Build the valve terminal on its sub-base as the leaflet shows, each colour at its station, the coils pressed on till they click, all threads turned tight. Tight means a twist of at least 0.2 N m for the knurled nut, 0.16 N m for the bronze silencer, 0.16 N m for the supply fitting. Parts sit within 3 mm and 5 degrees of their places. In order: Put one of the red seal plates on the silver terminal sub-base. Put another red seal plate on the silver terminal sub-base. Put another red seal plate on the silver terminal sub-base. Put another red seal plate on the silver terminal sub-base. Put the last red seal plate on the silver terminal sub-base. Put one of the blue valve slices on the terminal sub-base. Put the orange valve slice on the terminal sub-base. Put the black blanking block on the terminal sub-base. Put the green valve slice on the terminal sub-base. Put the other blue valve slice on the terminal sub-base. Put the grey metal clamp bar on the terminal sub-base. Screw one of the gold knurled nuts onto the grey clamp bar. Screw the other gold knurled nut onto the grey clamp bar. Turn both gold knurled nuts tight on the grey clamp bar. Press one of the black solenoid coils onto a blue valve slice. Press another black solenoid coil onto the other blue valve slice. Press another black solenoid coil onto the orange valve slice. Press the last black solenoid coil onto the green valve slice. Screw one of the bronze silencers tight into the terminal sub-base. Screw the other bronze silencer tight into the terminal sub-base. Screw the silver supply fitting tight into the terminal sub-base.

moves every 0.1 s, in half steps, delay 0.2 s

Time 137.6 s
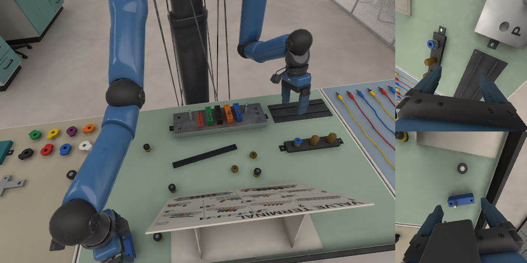C554 R440650268500600500543500410092e444593348 L580646378512594468475534591088e549632462

R493510500
R493514500
R494518499500502500500
R497526500
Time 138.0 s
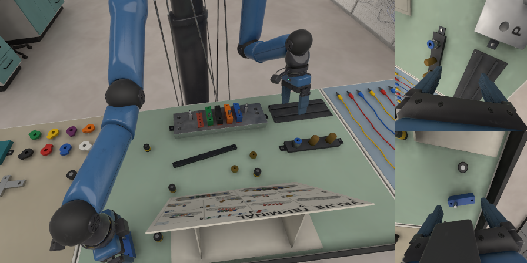C554 R439651268500600500543500410092e444593348 L580646378512594468475534591088e549632462

R498532501
R500532500
R500528500
R500520500
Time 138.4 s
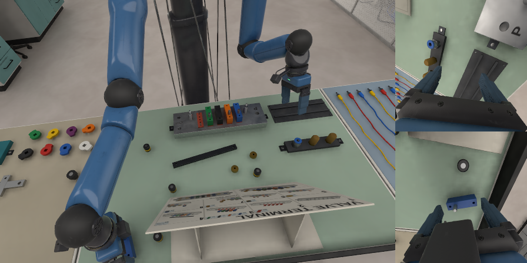C554 R438657268500600500542500409092e444592348 L580646379512594468475534591088e549632462

R500512500
R500504500
hold
R501500502500500500472
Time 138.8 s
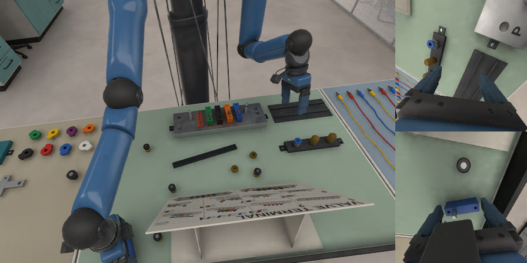C554 R438662268500600500542500409092e444591347 L580646378512594468475534591088e549632462

hold
hold
hold
hold
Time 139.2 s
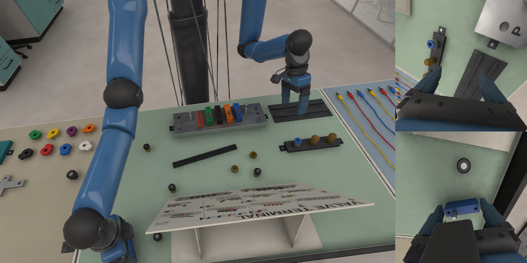C554 R438662268500600500542500409081e444592347 L580646379512594468475534591088e549632462

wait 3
R498498501 L500498500
R498488501e500492503 L500490500e500488500
R500476500e500476500 L500476500e500476500
R500464500e500464500 L501464502e500464500
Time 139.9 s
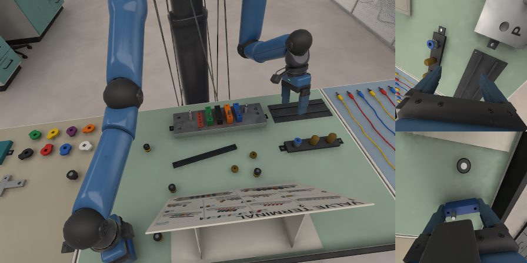C554 R438662268500600500542500409076e444592347 L580646378512594468475534591088e549632462

R500454500e501462502 L500456503e500460497
R500446500e501462502 L498450501e501460494
R500452500e501462502 L500454500e502460496
R500460500e501462502 L502460499e502460499
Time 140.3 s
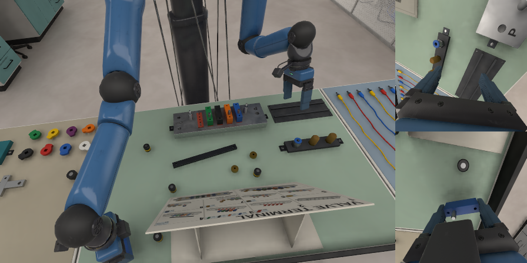C554 R438655268500600500542500409076e444585347 L580639379512594468475534591088e549625462

R500460500e500462500 L500462500e500460500
R500460500e500462500 L500462500e500460500
R500460500e501462502 L501460502e500460500
R501462502e501462502 L501462502e498460501
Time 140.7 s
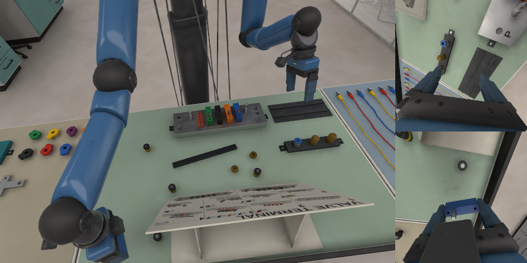C554 R438645268500600500542500409076e444577348 L580629378512594468475534591088e550616461

R501460502e501462502 L498462501e498460501
R500458500e500462500 L498460501e500460500
R500458500e500462500 L500460500e500460500
R498460501e500460500 L500460500e500460500
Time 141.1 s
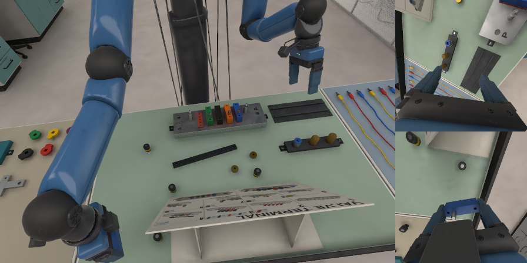C554 R438636268500600500542500409076e444568348 L580621379512594468475534591088e550608461

R498460501e500460500 L500460500e500460500
R500460500e500460500 L501462502e500460500
R500460500e500462500 L501462502e500460500
R500462500e500462500 L500462500e498460501
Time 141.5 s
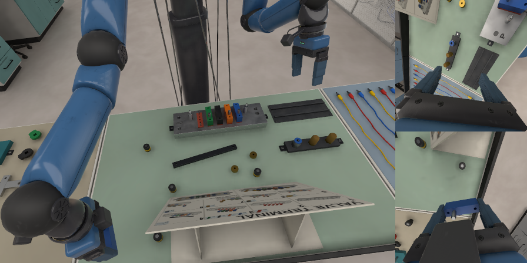C554 R438628268500600500542500409076e444559348 L580612378512594468475534591088e550599461

R500468500e500460500 L500468500e498460504
R500478500e500466500 L500480500e497468507
Re500484500 Le499484506
hold
